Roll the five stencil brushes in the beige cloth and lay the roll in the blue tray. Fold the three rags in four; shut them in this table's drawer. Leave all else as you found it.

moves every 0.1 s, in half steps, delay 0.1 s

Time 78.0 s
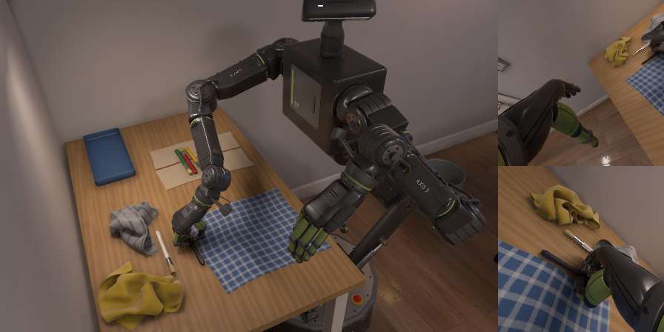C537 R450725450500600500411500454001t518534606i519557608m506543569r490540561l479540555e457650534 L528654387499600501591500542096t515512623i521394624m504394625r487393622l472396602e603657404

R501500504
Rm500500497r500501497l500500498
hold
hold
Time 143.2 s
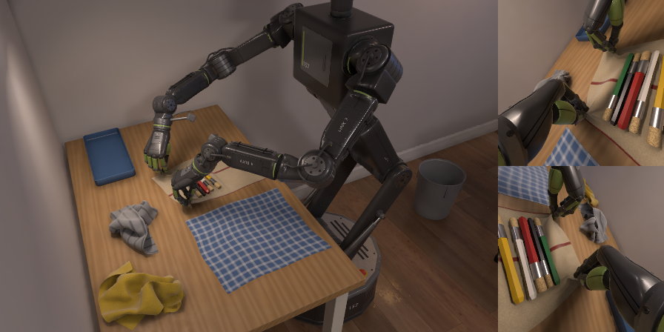C537 R420716528500600498476498403000t512550622i520548625m504552626r487551621l472553609e469657612 L443717493498600500600502493000t511458625i522453625m501450626r488453622l472451609e539666460

hold
Rt506516493
Rt506519490i498488494m501490495
Rt505520489
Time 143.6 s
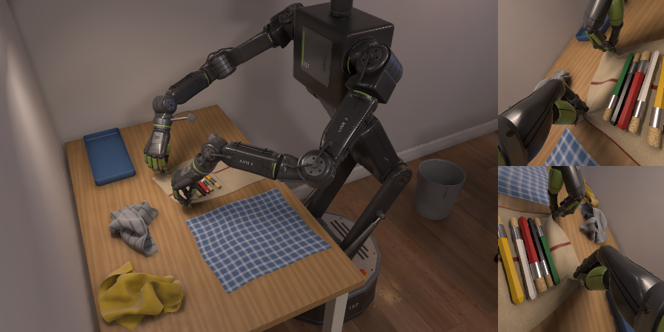C537 R420716528500600498476498403000t513551622i523547624m504553626r487551621l472553609e469657612 L443717493499600500600502493000t511458625i522453625m501450626r488453622l472451609e539666460

Rt505519490i497489495
Ri495493497
Rt503517491
Rt503513493i495493497m501492496
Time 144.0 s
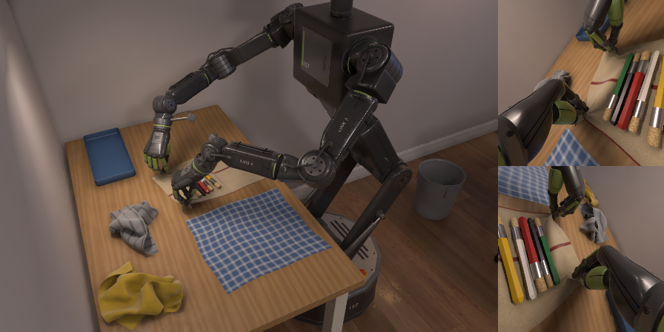C537 R420716528500600498476498403000t515554620i524546624m504551626r487551621l472553609e469657612 L443717493499600500600501493000t511458625i522453625m501450626r488453622l472451609e539666460

Rt503511495m501493497
Rt503510495
Rt503508496i498491496m501493497
Rt503506497i498493497m501494497
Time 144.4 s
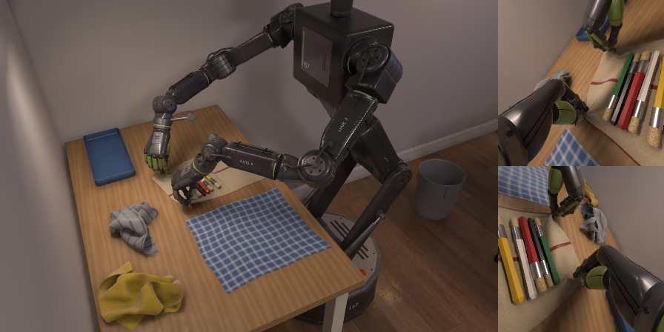C537 R420716528500600498476498403000t514554620i522548625m504551626r487551621l472553609e469657612 L443717493499600500600502493000t511458625i522453625m501450626r488453622l472451609e539666460

Rt503507497
Rt503509495i498492496m501493496
Rt503510495i498491496
Rt504511494
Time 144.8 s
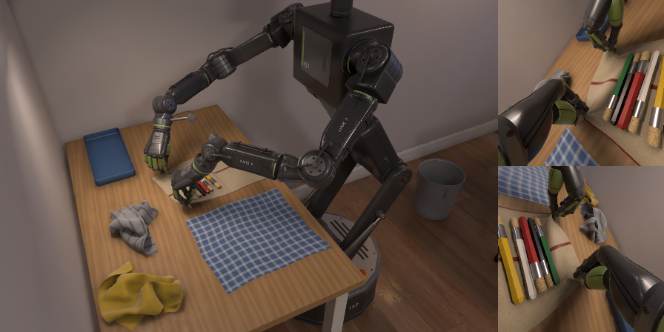C537 R420716528500600498476498403000t514554620i522548625m503551626r487551621l472553609e469657612 L443717493499600500600502493000t511458625i522453625m501450626r488453622l472451609e539666460

Rt504515493i498488495m501492496
Rt504514493i498489495
Rt504511494i498490495
Rt503505498i499493497m501494497
Rt504507497i500492497
Rt505511494i500490495m502492496
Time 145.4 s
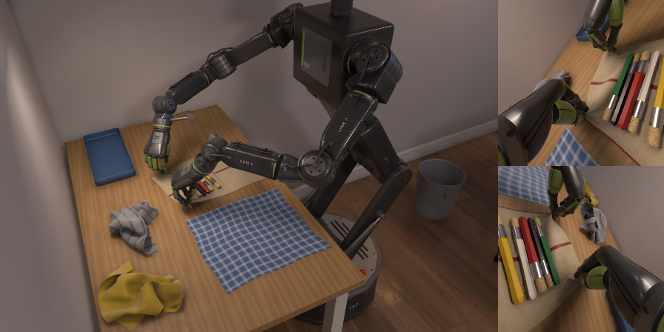C537 R420716528500600498476498403000t513555620i520548625m502552626r487551621l472553609e469657612 L443717493499600500600502493000t511458625i522453625m501450626r488453622l472451609e539666460

Rt504508496i499491496m502494496
Rt504507497i499492497m502494497
Rt504513493i498489495m502492496
hold
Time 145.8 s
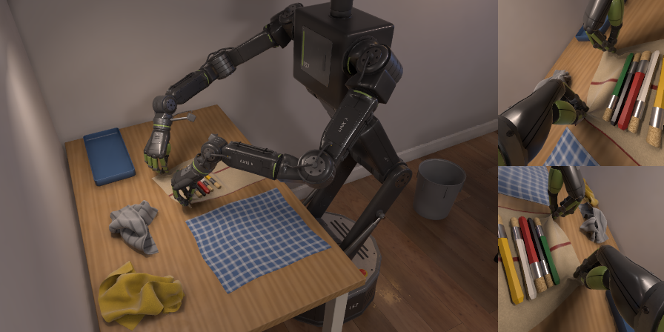C537 R420716528500600498476498403000t514555620i522548625m503552626r487551621l472553609e469657612 L443717493499600500600502493000t511458625i522453625m501450626r488453622l472451609e539666460

Rt503507497i498492496m501494497
Rt503510495i498491496m501493497
Rt504512494i497490495m501492496
Rt504512494
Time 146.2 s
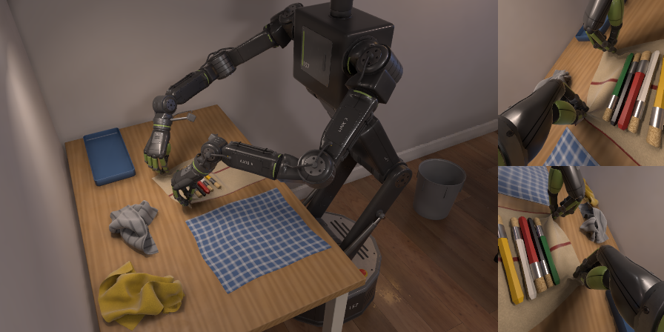C537 R420716528500600498476498403000t514555620i522548624m503551626r487551621l472553609e469657612 L443717493499600500600502493000t511458625i522453625m501450626r488453622l472451609e539666460

Rt503510495i498491496m501493496
Rt505511494i500489495m502492496
hold
Rt504511494
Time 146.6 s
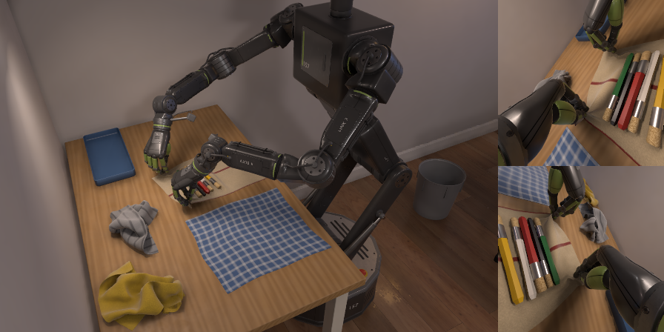C537 R420716528500600498476498403000t514556620i522547624m504552626r487551621l472553609e469657612 L443717493499600500600502493000t511458625i522453625m501450626r488453622l472451609e539666460

Rt504513493m501492496
Rt504514493i497489495
Rt503512494i497490496r500501500l500501500
R501498497t502497500i498500499m500503499r500509501l499508501
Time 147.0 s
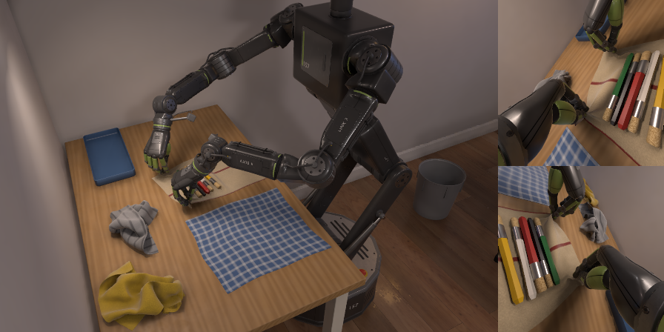C537 R420716528500600498476498403000t514556620i523547624m504551626r487551621l472553609e469657612 L443717493499600500600502493000t511458625i522453625m501450626r488453622l472451609e539666460

R500498494502500499500t502480504i499517502m500513501r500514501l498517501
R497498493t502466505i500525501m500521501r500525501l500520500
R497498493503500501500t502467506i500529502m500518501r500518500
R497498493503500501500i501521503m500513500l501509499
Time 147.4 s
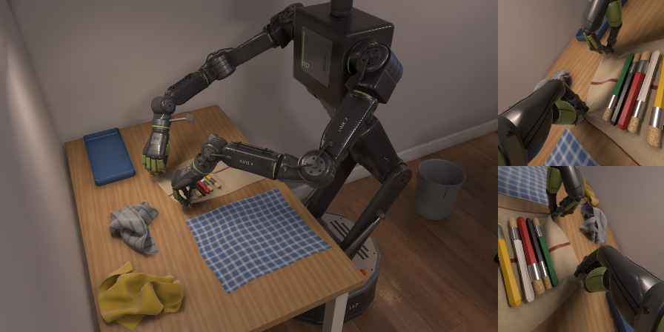C537 R419716527500600499476499403004t513543621i522559625m503565626r487570623l471570610e469657611 L443717493499600500600502493000t511458625i522453625m501450626r488453622l472451609e539666460

R497498493t500484501i499509500m501508499r500504499l501506499
hold
R499498498502500499500l501503500
R500500500
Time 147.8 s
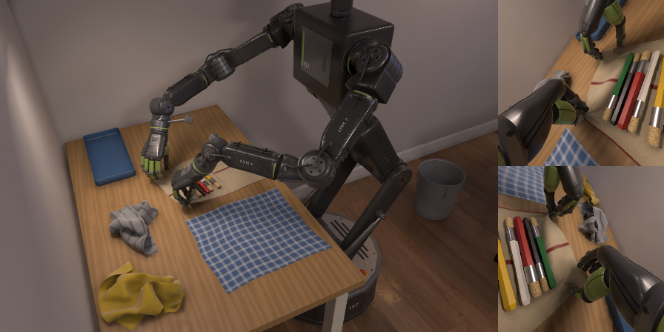C537 R418716526500600501476501403043t515518625i521576626m504576625r487577622l472578609e468657608 L443717493498600500600502493000t511458625i522453625m501450626r488453622l472451609e539666460

R502502499
R504504499
R504506499
R503508501
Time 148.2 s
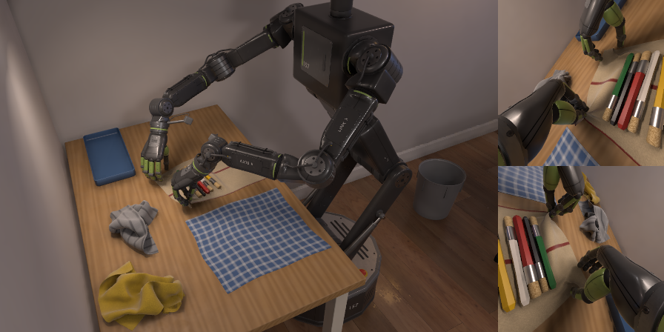C537 R418717526501600501476501403044t515517625i521576626m504576625r487577622l473579609e468657607 L443717493498600500600502493000t511458625i522453625m501450626r488453622l472451609e539666460

R503506501
R502504499
R502502499
R503500501
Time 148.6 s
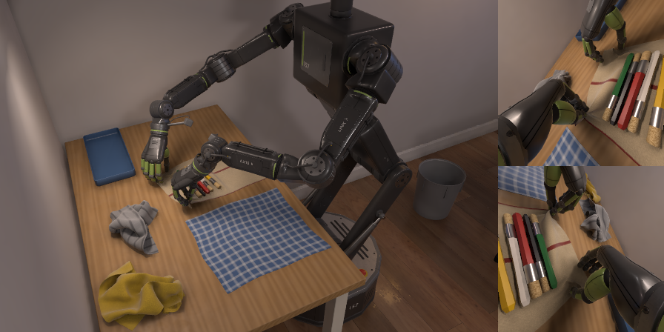C537 R418719526501600501476501403044t515517625i521576626m504576625r487577622l473579609e469657606 L443717493499600500600502493000t511458625i522453625m501450626r488453622l472451609e539666460

hold
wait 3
R503500501
R503504501
R504508499
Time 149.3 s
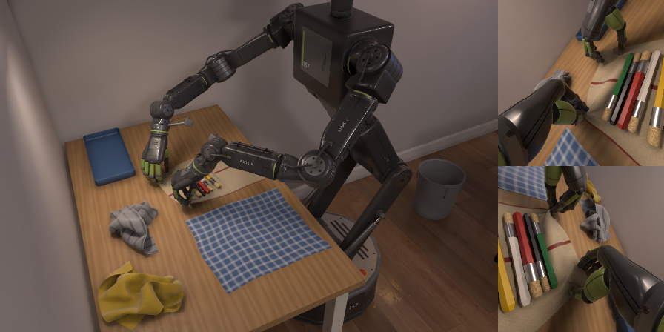C537 R418720526501600501476501403044t515517625i521576626m504576625r487577622l473579609e469658607 L443717493499600500600502493000t511458625i522453625m501450626r488453622l472451609e539666460

R502508499
R503510501i500501500
Ri500502500
hold
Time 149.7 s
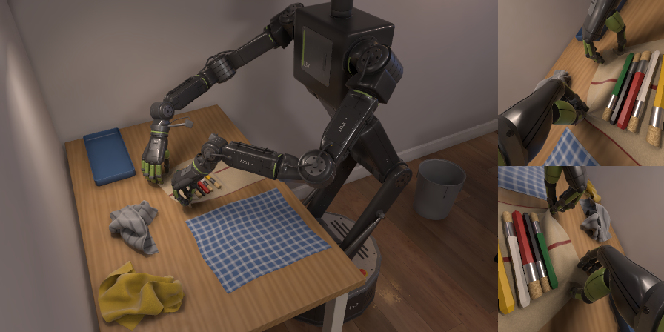C537 R418720526500600500476500403043t515517625i521575625m504576625r487577622l473579609e469658606 L443716493498600500600502493000t511458625i522453625m501450626r488453622l472451609e539666461

R503510503i500503500
hold
hold
Rm499502501
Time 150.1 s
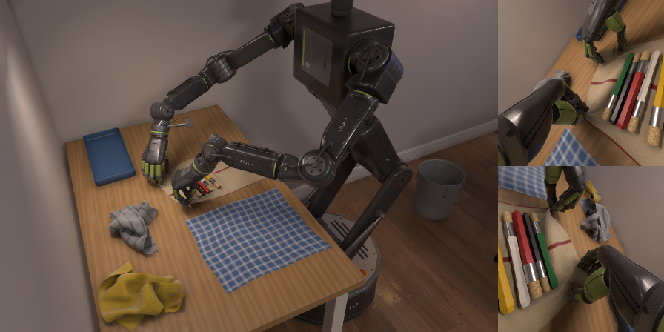C537 R418720526500600500476500403043t515517624i521576625m504576625r487577622l473579609e469658606 L443717493498600500600502493000t511458625i522453625m501450626r488453622l472451609e539666461

hold
Ri500503501
Rt501501500
hold
Ri500503500
hold
